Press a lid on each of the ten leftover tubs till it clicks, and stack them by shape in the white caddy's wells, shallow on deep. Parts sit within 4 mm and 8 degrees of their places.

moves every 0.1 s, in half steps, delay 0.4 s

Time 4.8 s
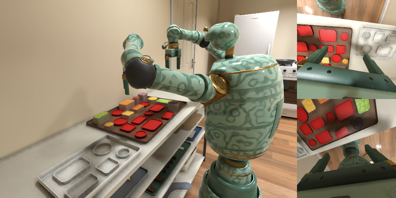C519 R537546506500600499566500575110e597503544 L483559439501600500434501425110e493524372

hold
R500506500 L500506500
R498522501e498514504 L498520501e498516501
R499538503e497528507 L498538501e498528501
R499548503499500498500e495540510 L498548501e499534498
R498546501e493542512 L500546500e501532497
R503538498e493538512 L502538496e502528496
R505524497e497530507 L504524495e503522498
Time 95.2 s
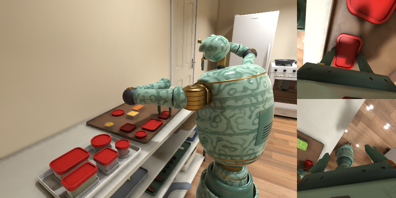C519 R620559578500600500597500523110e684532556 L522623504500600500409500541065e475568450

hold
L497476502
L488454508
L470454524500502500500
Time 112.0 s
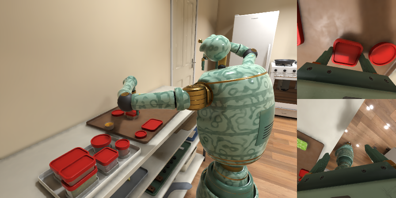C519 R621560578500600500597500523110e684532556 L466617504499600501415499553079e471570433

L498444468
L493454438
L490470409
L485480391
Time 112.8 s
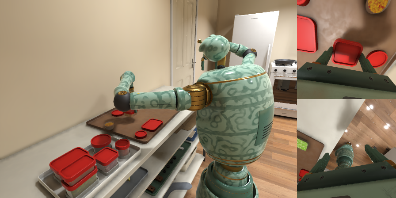C519 R620560578500600500597500523110e684532556 L465607489500600501416499554079e469564421

L486482385
L486482385
L487482387
L486482385497502499500
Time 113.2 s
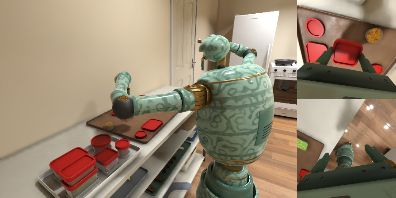C519 R620559578500600500597500523110e684532556 L462603465499600501416499554079e473563398

L485484384e559506425
L485488384
L486494385500500500500
L488496384
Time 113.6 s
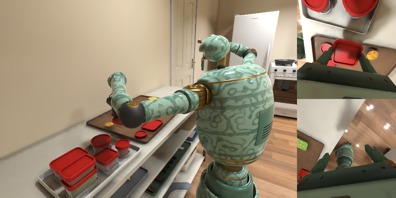C519 R620559578500600500597500523110e684532556 L459599437500600501416500555079e486561373

L487496383
L486496385498502501500
L486498388
L488498403e543492475
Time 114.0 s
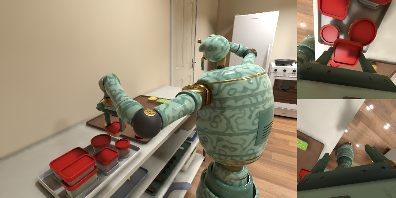C519 R620559578500600500597500523110e684532556 L457598416500600501417500555079e497563363

L491498423e534488483
L496498457
L499498487
hold
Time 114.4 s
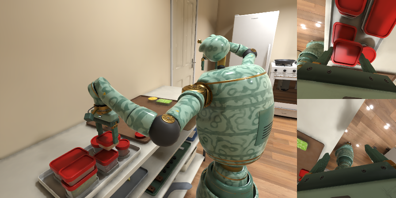C519 R620559578500600500597500523110e684532556 L454597390500600501417500556079e511563353

hold
L499512498
L497526499
L497528499
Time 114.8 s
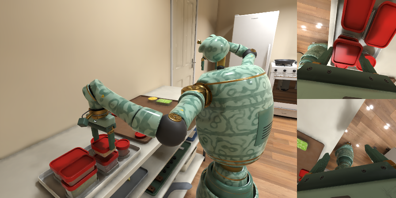C519 R620559578500600500597500523110e684532556 L453597384500600500417500556079e514563352

L500522500
L503512501
hold
L500506500
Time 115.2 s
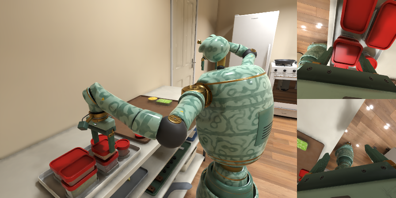C519 R620559578500600500597500523110e684532556 L453601384500600500417500556079e514565352

hold
L500508500500502500511
hold
hold
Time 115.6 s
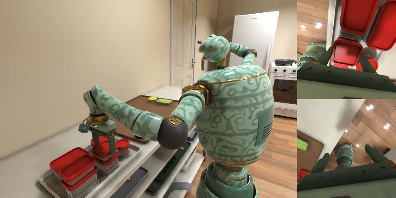C519 R620559578500600500597500523110e684532556 L453602384500600500417499556079e514565352

L502498499
hold
hold
hold
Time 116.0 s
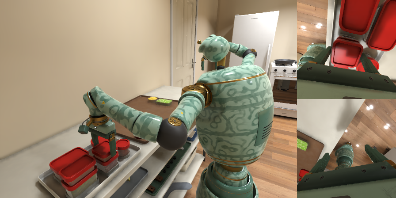C519 R620559578500600500597500523110e684532556 L453604384500600501418500557090e514566352

L501476502
L505454508
L516458525499498498500e492476503
L526476545
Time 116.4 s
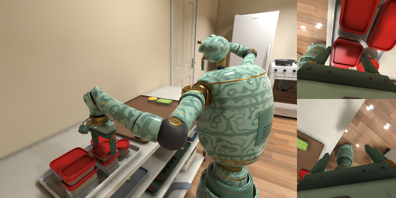C519 R620559578500600500597500523110e684532556 L453603384500600500417500556090e514566352

L535494566
L543508582502498499487
L547518589e485502507
L548526586502498499500
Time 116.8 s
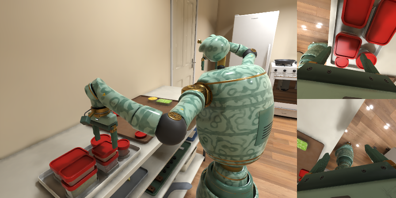C519 R620559578500600500597500523110e684532556 L455596388500600500417500556090e513562352

L547530584500498500500
L548532586
L546532587502498499500e455506529
L545532585
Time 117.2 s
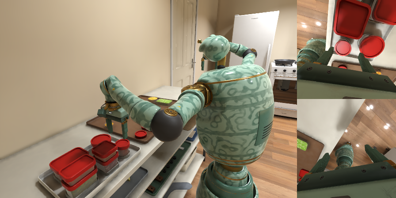C519 R620560578500600500597500523110e684532556 L465599408500600500416500555077e510560354

L545532585502498499500
L546532582502498499500
L540526570502498499500
L530520554
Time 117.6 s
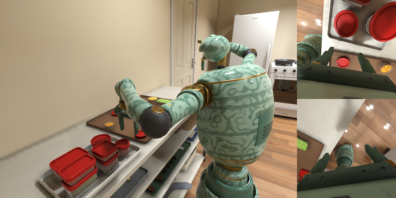C519 R620559578500600500597500523110e684532556 L475606426500600500415500553077e500560360

L517510530
hold
hold
hold
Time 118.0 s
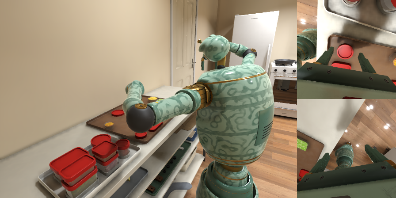C519 R620560578500600500597500523110e684532556 L482611440500600500415500552077e491560368

L504516502
L505532504
L504536502
L502532499
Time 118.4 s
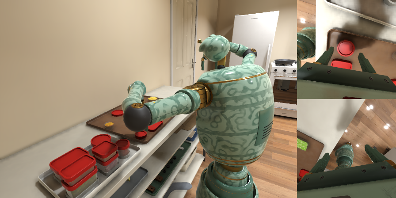C519 R620559578500600500597500523110e684532556 L483612442500600500415500552077e489561371

L502530499
L502526499501500502500
L500514500
hold
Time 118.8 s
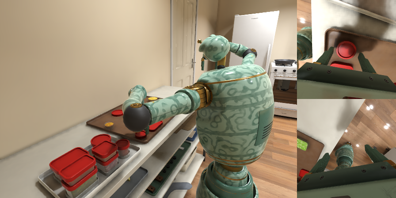C519 R620559578500600500597500523110e684532556 L484619443500600500415500552077e488561372

hold
L502500499500500500460
L502500499500500500460
L499500498500500500460
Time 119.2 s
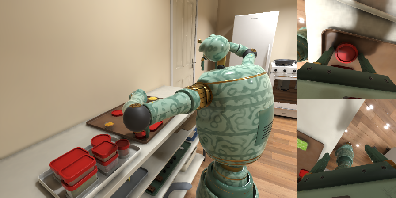C519 R620559578500600500597500523110e684532556 L484623443500600500415500552077e488561372

L499500498500500500490
L502500499500500500490
L502500499500500500490
hold
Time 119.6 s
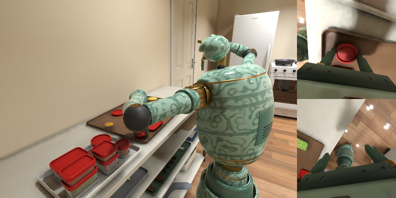C519 R620559578500600500597500523110e684532556 L484623443500600500415500552065e488561372

hold
hold
hold
L495474503
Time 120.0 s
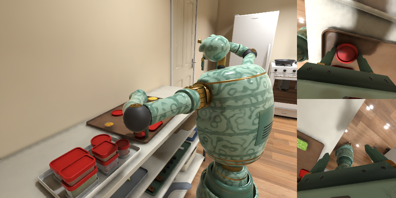C519 R620559578500600500597500523110e684532556 L484623443500600500415499552065e488561371

L488452510
L469454529
L450468548499500498500
L433480562
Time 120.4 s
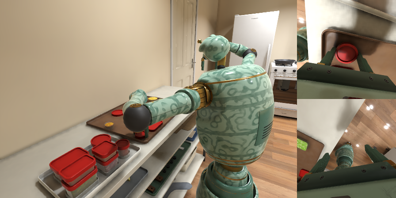C519 R620559578500600500597500523110e684532556 L484623443500600500415500552065e488561371

L422482571
L419484573e458506579
L420484572e465502582
L419482573
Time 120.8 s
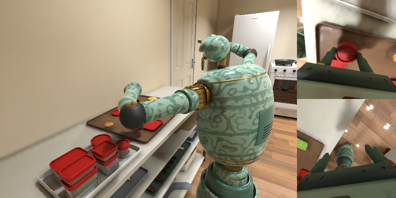C519 R620559578500600500597500523110e684532556 L476614450501600500415501552065e484562377

L422484571
L432486560502498503500
L447488548
L470492527
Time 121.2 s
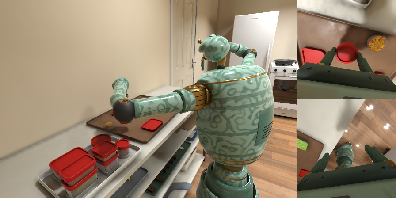C519 R620559578500600501597500523110e684532556 L458611466502600500415502552065e474564395

hold
hold
hold
L478500476498500501500
